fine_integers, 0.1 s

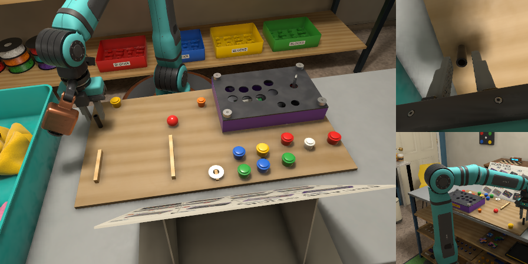R 424 -359 61, 0 0 -100, 33 94 0, 28. Camera 1074 -308 610, -61 25 -75, 45 89 -6
42406,-35934,6131,-5298,-30948,-42,2847

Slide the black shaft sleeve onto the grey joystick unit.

42409,-35912,5593,-5300,-30956,-35,2847
